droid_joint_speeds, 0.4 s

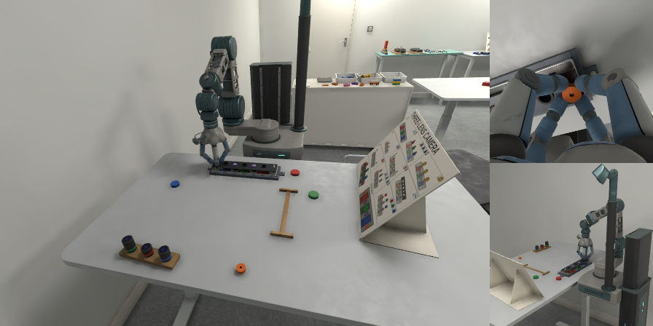R joints 87 -84 -3 135 0 49 153, 329 -178 52, 0 0 -100, -91 -42 0, 20, tips 0 -19 156, 20 0 157, 0 20 157, -19 0 156. Torso joints 578. Base. Camera 1165 189 568, -82 -23 -52, -23 97 -7

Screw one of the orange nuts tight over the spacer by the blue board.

[-0.03, 0.04, -0.02, 0.02, 0.00, 0.00, 0.53, 0.97, 0.000, 0.000, 0.000, 0.000, 0.000, 0.000, 0.000, 0.000, 0.000, 0.000, 0.000, 0.000, 0.000, 0.000, 0.000, 0.000]
